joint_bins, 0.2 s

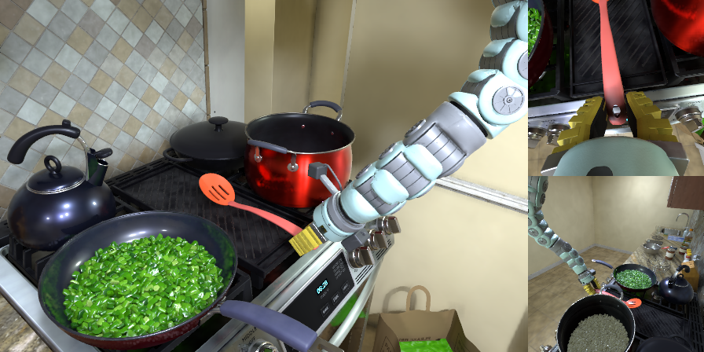R joints -37 -8 -7 17 -82 -10 99, 389 69 995, 62 0 -79, 0 -100 0, 22. Torso joints 1015. Camera 102 577 1424, 54 -70 -47, -78 -62 3

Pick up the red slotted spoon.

132 125 124 133 149 128 95 20 128
